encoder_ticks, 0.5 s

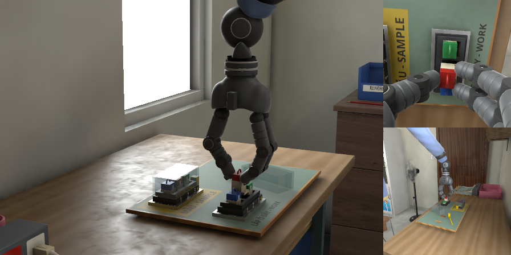R joints 121 -7 -120 93 -55 28 18, 690 241 92, 0 0 -100, -99 13 0, 15, tips 0 -20 176, 15 19 178, -15 18 178. Torso joints 545. Camera 448 1283 406, 30 -93 -21, -95 -31 0
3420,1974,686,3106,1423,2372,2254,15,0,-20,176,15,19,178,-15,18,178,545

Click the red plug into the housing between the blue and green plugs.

3410,1979,683,3111,1432,2364,2241,0,0,-13,174,15,14,177,-15,12,176,545
